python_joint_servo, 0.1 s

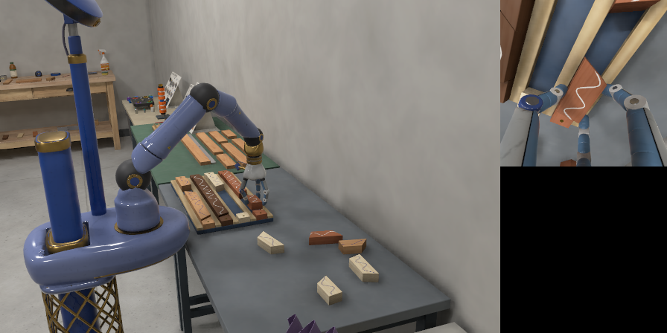R joints 2 42 29 97 -26 48 39, 526 159 67, 0 0 -100, 100 -1 0, 60, tips 0 -37 151, 33 20 151, -33 20 151. Torso joints 582. Base. Camera -59 -1550 807, 30 90 -32, 95 -33 -3
arm.servo_j([0.042, 0.732, 0.513, 1.694, -0.462, 0.834, 0.688])
arm.gripper.move(0.060)
arm.move_thumb(0.000, -0.037, 0.151)
arm.move_index(0.033, 0.020, 0.151)
arm.move_middle(-0.033, 0.020, 0.151)
torso.move(0.582)
base.move(0.000, 0.000, 0.000)

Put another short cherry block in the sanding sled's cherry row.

arm.servo_j([0.078, 0.741, 0.533, 1.720, -0.494, 0.797, 0.697])
arm.gripper.move(0.045)
arm.move_thumb(0.000, -0.032, 0.150)
arm.move_index(0.031, 0.017, 0.151)
arm.move_middle(-0.031, 0.017, 0.150)
